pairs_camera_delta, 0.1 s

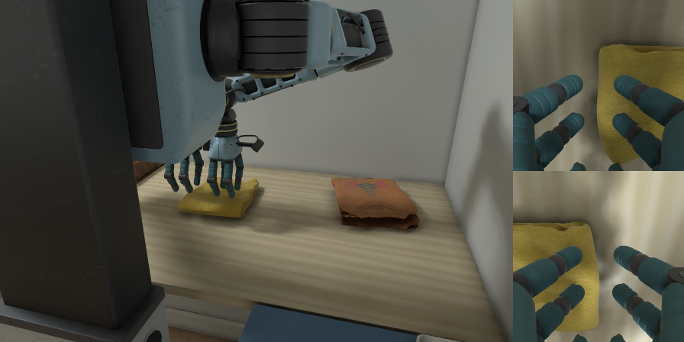R -70 40 893, 2 93 38, -27 37 -89, 24, tips 18 -20 131, 19 20 131, -19 20 131, -19 -20 131. L -173 30 921, 2 93 38, 27 -37 89, 24, tips 19 20 131, 19 -20 131, -19 -20 131, -19 21 131. Base. Camera 465, -2 -93 -38

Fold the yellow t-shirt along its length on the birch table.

R: position x=-2 y=+5 z=-9 rotation rx=-0.1 ry=+0.0 rz=+0.0 grip=+1 index index_x=+0 index_y=+1 index_z=+0 middle middle_x=+0 middle_y=+1 middle_z=+0 ring ring_x=+0 ring_y=+0 ring_z=+0 | L: position x=-3 y=+5 z=-9 rotation rx=-0.1 ry=+0.0 rz=+0.0 grip=-1 thumb thumb_x=+0 thumb_y=+0 thumb_z=+0 index index_x=+0 index_y=+0 index_z=+0 middle middle_x=+0 middle_y=+0 middle_z=+0 ring ring_x=+0 ring_y=+0 ring_z=+0 | base forward=+0 left=+0 turn_left=+0.0
